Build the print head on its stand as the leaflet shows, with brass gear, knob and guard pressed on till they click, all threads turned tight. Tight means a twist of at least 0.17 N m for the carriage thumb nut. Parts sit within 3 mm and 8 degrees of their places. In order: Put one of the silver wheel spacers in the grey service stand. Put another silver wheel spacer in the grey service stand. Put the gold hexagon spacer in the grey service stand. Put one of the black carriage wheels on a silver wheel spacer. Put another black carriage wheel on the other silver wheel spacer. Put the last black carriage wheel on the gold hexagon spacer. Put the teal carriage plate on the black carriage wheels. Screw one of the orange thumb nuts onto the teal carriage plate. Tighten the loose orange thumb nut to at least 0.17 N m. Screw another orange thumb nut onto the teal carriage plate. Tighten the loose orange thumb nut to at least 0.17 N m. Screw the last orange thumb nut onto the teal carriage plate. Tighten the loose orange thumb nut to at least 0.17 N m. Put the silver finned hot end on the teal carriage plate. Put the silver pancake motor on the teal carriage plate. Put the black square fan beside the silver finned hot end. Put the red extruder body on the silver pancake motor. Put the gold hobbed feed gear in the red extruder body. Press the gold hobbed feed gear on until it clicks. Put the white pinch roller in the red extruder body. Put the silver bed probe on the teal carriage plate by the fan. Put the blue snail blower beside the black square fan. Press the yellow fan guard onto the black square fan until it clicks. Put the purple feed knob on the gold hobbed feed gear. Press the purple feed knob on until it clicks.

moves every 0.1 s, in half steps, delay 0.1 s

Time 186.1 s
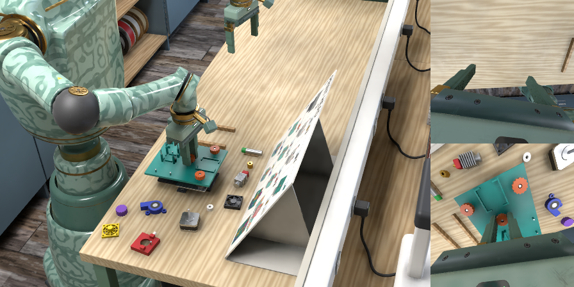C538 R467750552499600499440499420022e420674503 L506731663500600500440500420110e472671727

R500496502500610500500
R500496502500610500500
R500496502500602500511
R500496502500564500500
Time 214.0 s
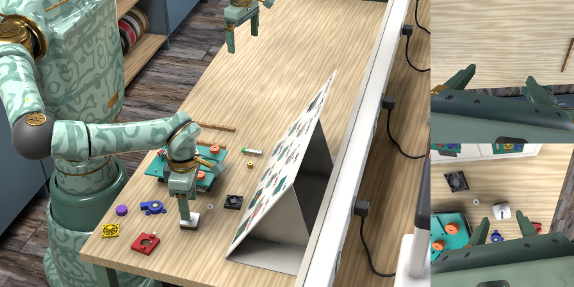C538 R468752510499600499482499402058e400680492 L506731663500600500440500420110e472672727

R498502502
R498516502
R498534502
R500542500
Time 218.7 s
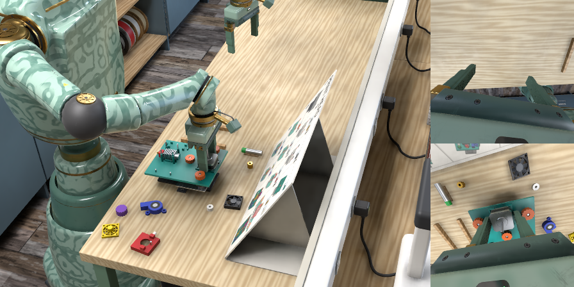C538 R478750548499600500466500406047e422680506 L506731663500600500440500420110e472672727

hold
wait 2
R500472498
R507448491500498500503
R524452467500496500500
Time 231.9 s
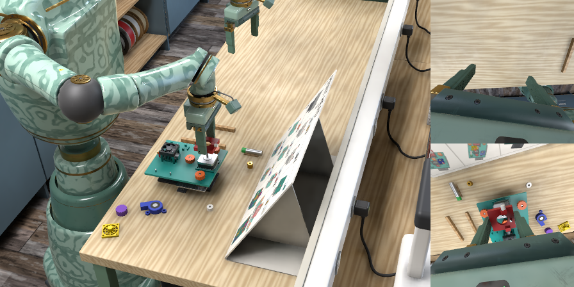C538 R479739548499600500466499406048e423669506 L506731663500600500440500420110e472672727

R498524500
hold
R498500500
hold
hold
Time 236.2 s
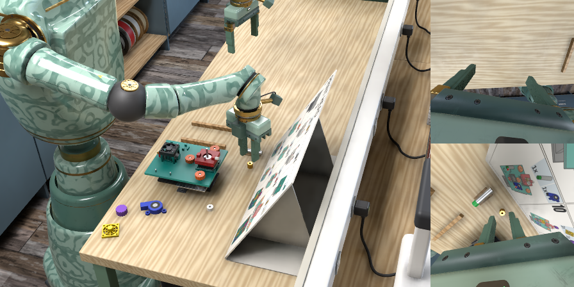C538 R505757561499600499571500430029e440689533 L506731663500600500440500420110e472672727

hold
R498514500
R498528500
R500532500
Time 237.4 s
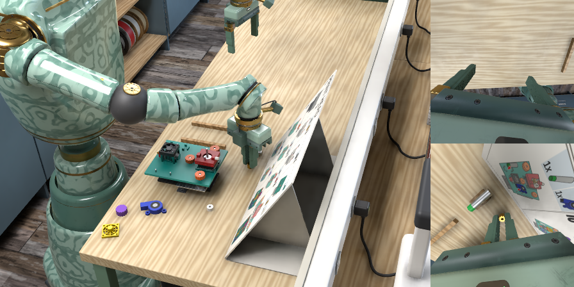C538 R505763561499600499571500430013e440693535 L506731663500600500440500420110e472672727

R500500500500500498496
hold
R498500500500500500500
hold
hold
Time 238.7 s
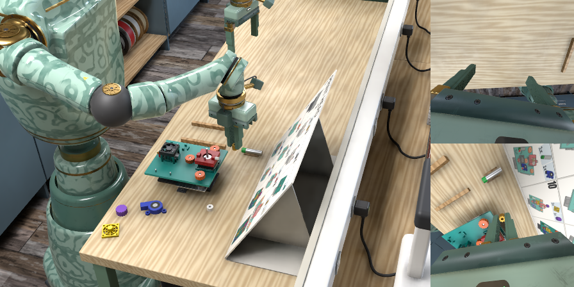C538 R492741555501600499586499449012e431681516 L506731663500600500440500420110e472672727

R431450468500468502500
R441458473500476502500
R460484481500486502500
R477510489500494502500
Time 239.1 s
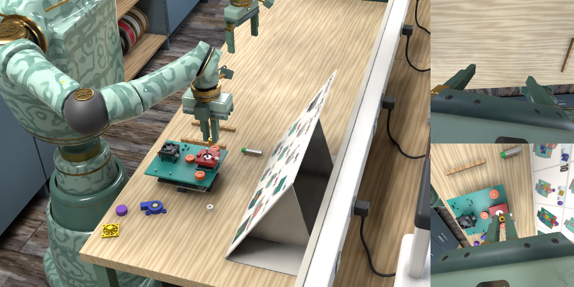C538 R480733549500600500594500465012e422677506 L506731663500600500440500420110e472672727

R490514497500498502500
hold
hold
hold
R498500500
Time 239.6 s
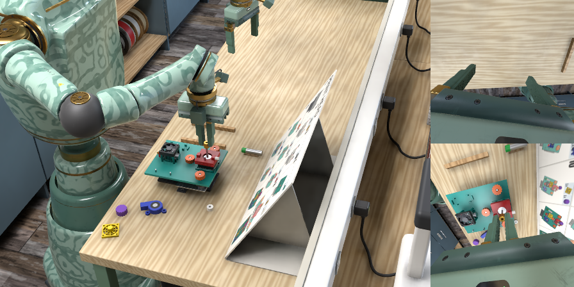C538 R479735549499600499594500466012e422678505 L506731663500600500440500420110e472672727

R498502500
R498504500
R500506500
R500508500
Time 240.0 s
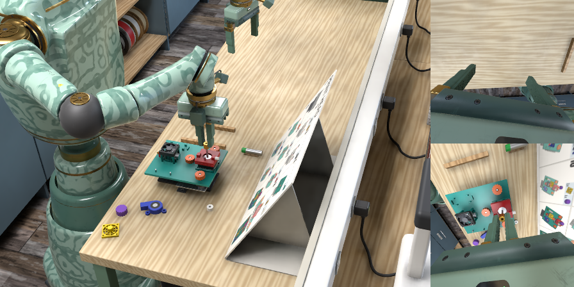C538 R479736548499600499594500466012e422679505 L506731663500600500440500420110e472672727

R498510500
R498510500
R498510500
R500510500
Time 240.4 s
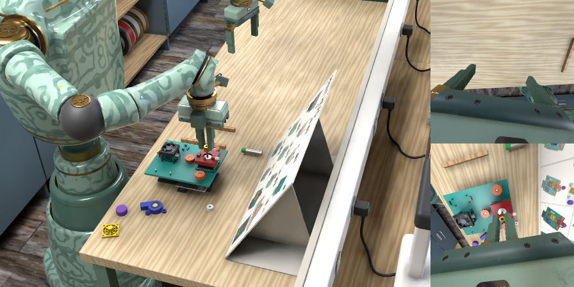C538 R479738548499600499594500466012e421680505 L506731663500600500440500420110e472672727

R500510500
R500508500
R498508500
R498510500
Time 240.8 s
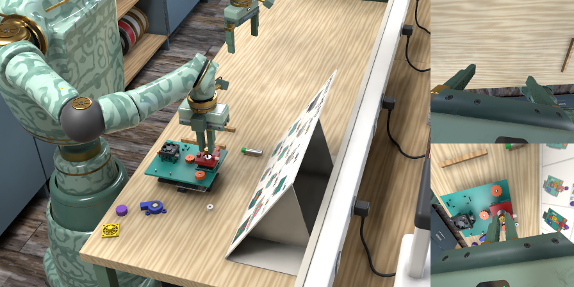C538 R479740548499600499594500466012e421681505 L506731663500600500440500420110e472672727

R500510500
R500508500
hold
hold
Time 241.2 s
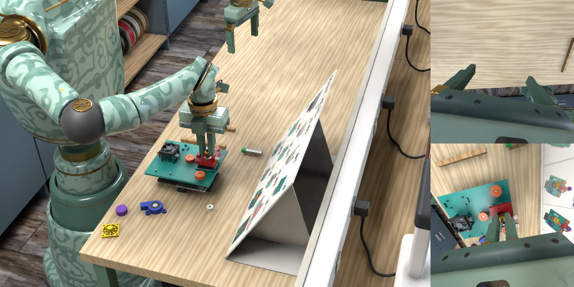C538 R479742548499600499594500466012e421682505 L506731663500600500440500420110e472672727

R498500502500500500510
R498500502500500500508
hold
R500500500
hold
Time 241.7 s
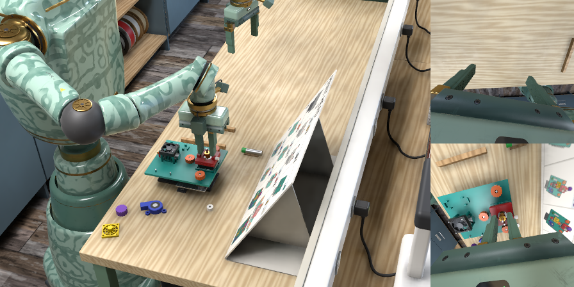C538 R479742548499600499594500466020e421682505 L506731663500600500440500420110e472672727

R500494500
R500488498
hold
R498496500
R498498500500500500488
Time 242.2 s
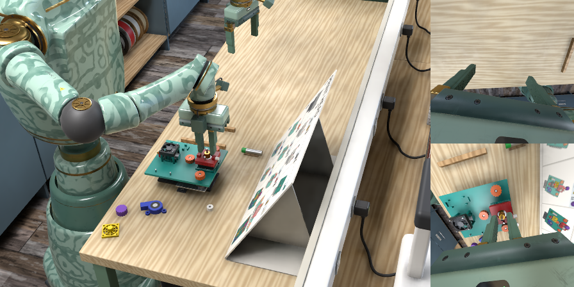C538 R479741548499600499594500466020e421681505 L506731663500600500440500420110e472672727

hold
hold
hold
hold
R500504500
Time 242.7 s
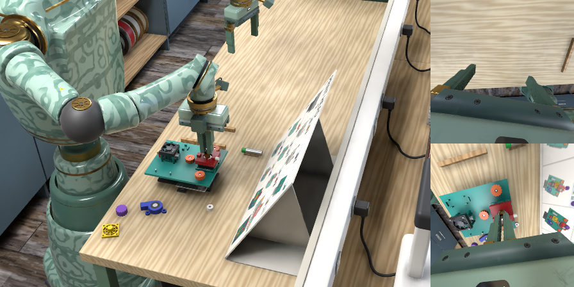C538 R479740548499600499594500466007e421681505 L506731663500600500440500420110e472672727

R500506500
R498506500
hold
hold
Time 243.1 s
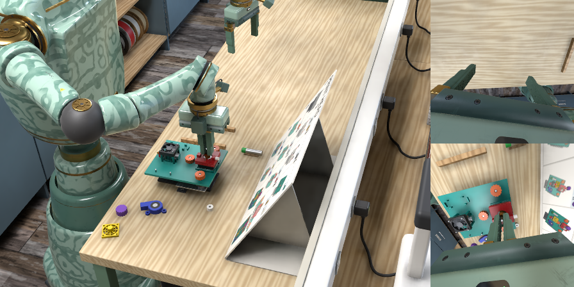C538 R479741548499600499594500466007e421682505 L506731663500600500440500420110e472672727

hold
R500506502
R500512502
R498518500
R498524500
R498526500
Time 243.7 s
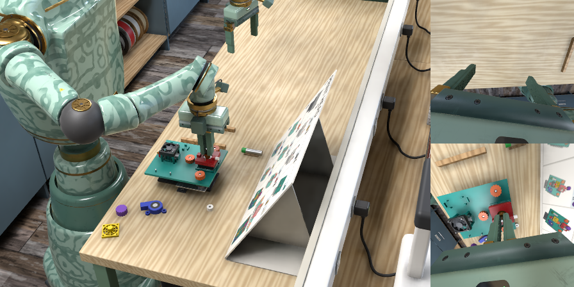C538 R479742548500600499594500466007e421682505 L505731663500600500440500420110e472672727

R498530500
hold
R498528500
R498512500
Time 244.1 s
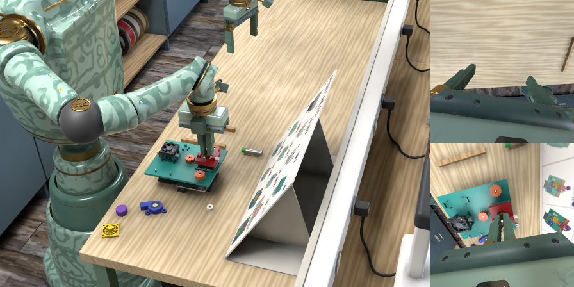C538 R479742548500600499594499466007e421683505 L505731664500600500440500420110e472672727

R498498500
R498494500
hold
hold
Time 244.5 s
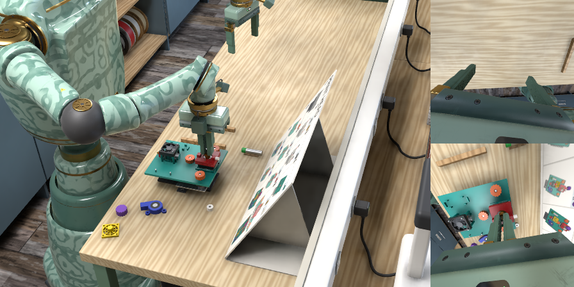C538 R479741548499600499594501466007e421682505 L506731663500600500440500420110e472672727

hold
R500470496
R500446486500500500510
R498466453
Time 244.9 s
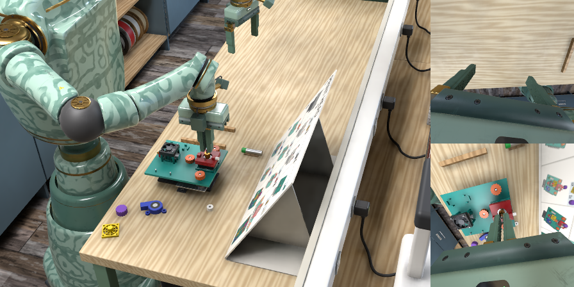C538 R479735547499600499594500466017e421678504 L506731663500600500440500420110e472672727

R497508421500500500511
R498538403
R497552407500500500504
R499568427
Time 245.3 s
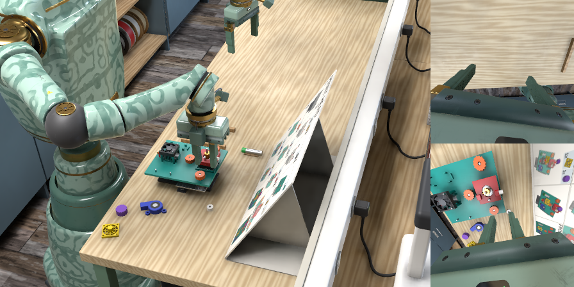C538 R478741528499600500594501466032e413682499 L506731663500600500440500420110e472672727

R498580449
R499576474
R499560492
R500534500
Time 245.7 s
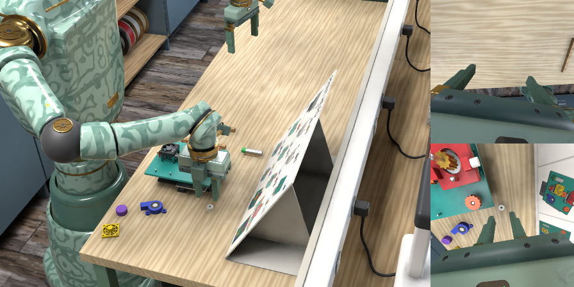C538 R478755522499600500594501466032e411689499 L506731663500600500440500420110e472672727

hold
R500500502
hold
R498502502
R498516502
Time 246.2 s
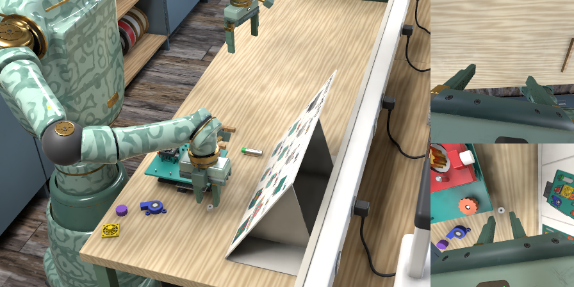C538 R478758522499600500594501466032e411691500 L506731663500600500440500420110e472672727

R500530500
R500532500
R500526500
R498514500
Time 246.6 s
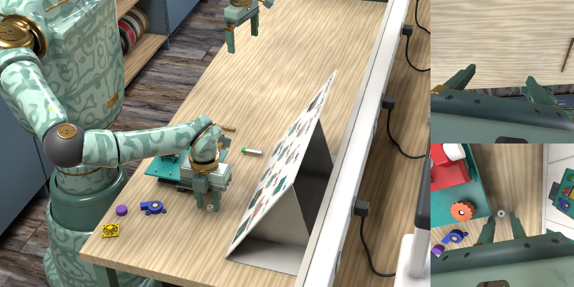C538 R478764522499600500594501466032e411694501 L506731663500600500440500420110e472672727

R498504500
hold
R500498500500500500478
hold
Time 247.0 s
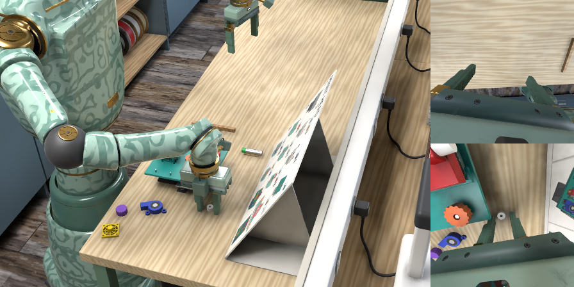C538 R478765522499600500594501466032e411695501 L506731663500600500440500420110e472672727

hold
R498500502
hold
hold
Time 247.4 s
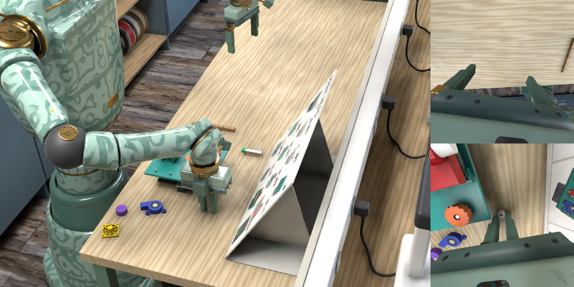C538 R478765522499600500594501466014e411695501 L506731663500600500440500420110e472672727

hold
R500500500500500500510
R500500500500500500509
hold
hold
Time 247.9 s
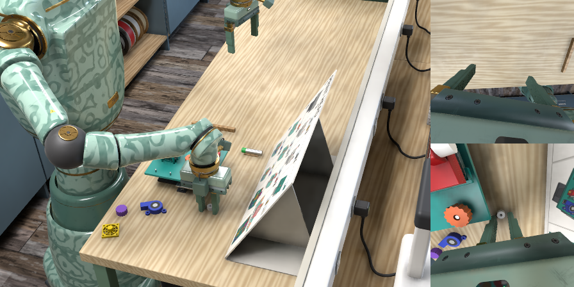C538 R478765522499600500594501466023e411695501 L506731663500600500440500420110e472672727

hold
R500498502
R500498504
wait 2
R500500500500500500487
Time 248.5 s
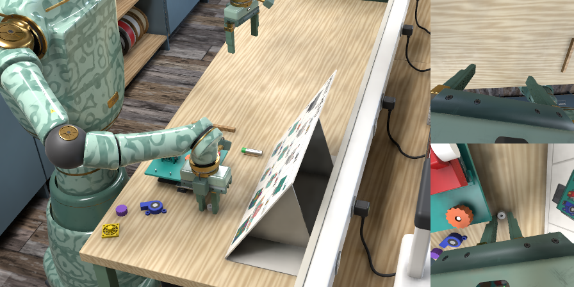C538 R478765522499600500594501466023e411695501 L506731663500600500440500420110e472672727

hold
hold
hold
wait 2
R500474500
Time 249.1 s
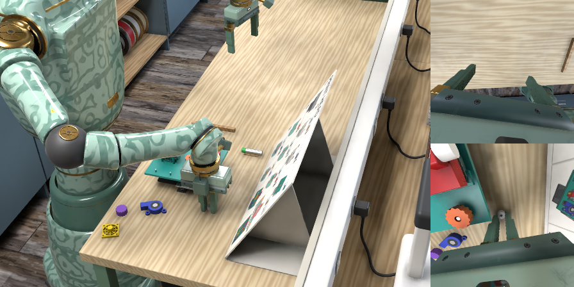C538 R478765522499600500594501466014e411695502 L506731663500600500440500420110e472672727

R500448502
R497424506
R496412516
R495410538
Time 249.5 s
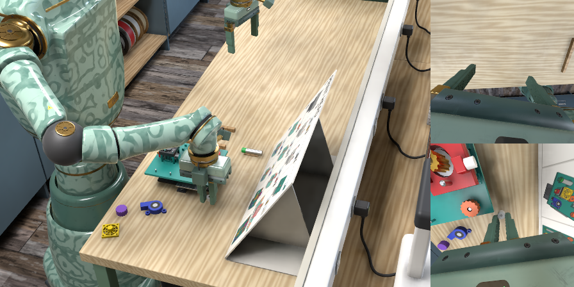C538 R478756523500600500594500466014e411690500 L506731663500600500440500420110e472672727

R493420562
R493440576
R493462576
R493492556
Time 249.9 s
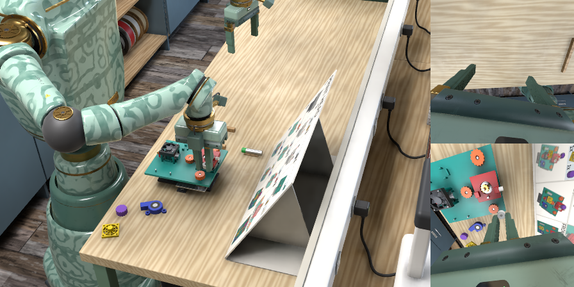C538 R477738536500600499594500466014e416680501 L506731663500600500440500420110e472672727

R496516532
R498516514
hold
hold
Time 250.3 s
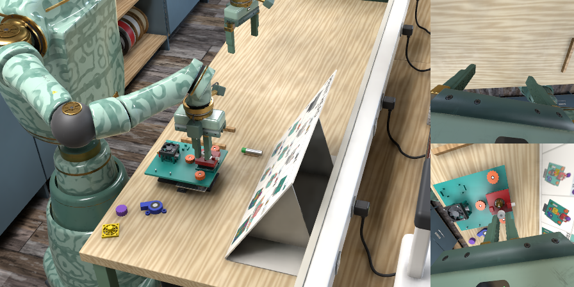C538 R476740542499600499594501466014e417682502 L506731663500600500440500420110e472672727

R498500500
hold
hold
R500500500
R500504500
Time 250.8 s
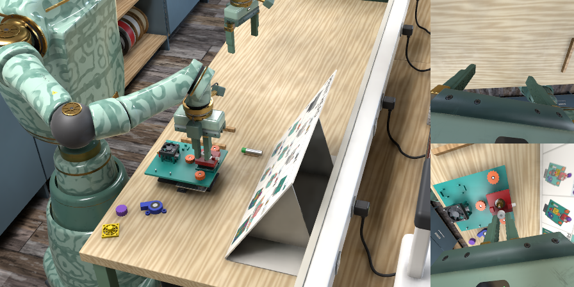C538 R476740542499600500594501466014e417682502 L506731663500600500440500420110e472672727

R498510500
R498512500
R498510500
R500510500
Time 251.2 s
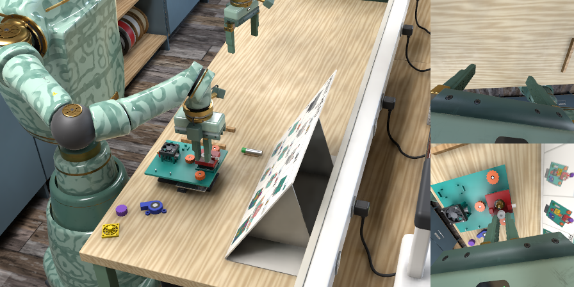C538 R476742542499600500594501466014e417683502 L506731663500600500440500420110e472672727

R500510502
hold
hold
hold
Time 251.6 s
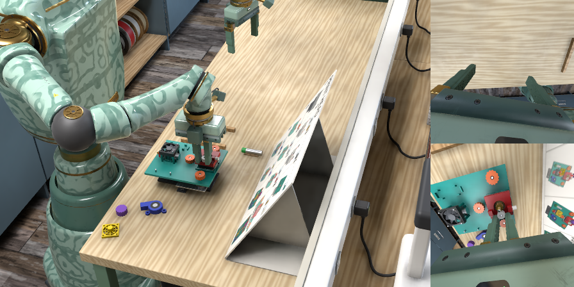C538 R476744542499600500594501466014e417684502 L506731663500600500440500420110e472672727

R498500500500500500510
R498500500500500500506
hold
R500500500
